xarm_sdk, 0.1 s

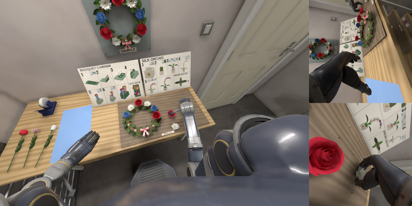R 452 -357 30, -3 -44 -90, 100 -8 0, 26, tips 15 26 124, 24 67 125, 6 66 125, -9 40 63, -21 39 58. L 324 290 135, 64 24 -73, -44 89 -9, 96, tips 15 12 123, 21 -106 124, 4 -106 125, -13 -107 122, -28 -104 102. Base. Head -15 55. Camera 101 -19 709, 55 -15 -82, -26 -97 0
right.set_servo_cartesian([451.7, -357.5, 29.8, 179.9, 25.9, 85.3])
right.set_gripper_position(229)
right.move_thumb(14.9, 25.6, 124.1)
right.move_index(23.5, 66.7, 124.9)
right.move_middle(6.0, 66.0, 124.9)
right.move_ring(-9.5, 39.9, 63.5)
right.move_little(-21.1, 39.3, 57.5)
left.set_servo_cartesian([324.1, 290.4, 134.7, -172.6, 42.9, -148.7])
left.set_gripper_position(850)
left.move_thumb(15.1, 12.0, 123.1)
left.move_index(21.1, -105.7, 124.2)
left.move_middle(4.0, -106.2, 125.3)
left.move_ring(-12.5, -106.9, 121.5)
left.move_little(-28.1, -104.4, 102.2)
base.move(0.0, 0.0, 0.0)
head.move(-15.1, 55.0)

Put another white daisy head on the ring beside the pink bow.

right.set_gripper_position(96)
right.move_thumb(14.9, 28.2, 123.7)
right.move_index(23.4, 65.2, 124.3)
right.move_middle(6.0, 63.7, 124.4)
right.move_ring(-9.5, 40.0, 62.0)
right.move_little(-21.0, 39.2, 55.9)
left.set_servo_cartesian([324.1, 290.5, 134.7, -172.7, 42.9, -148.7])
base.move(0.1, 0.1, 0.0)
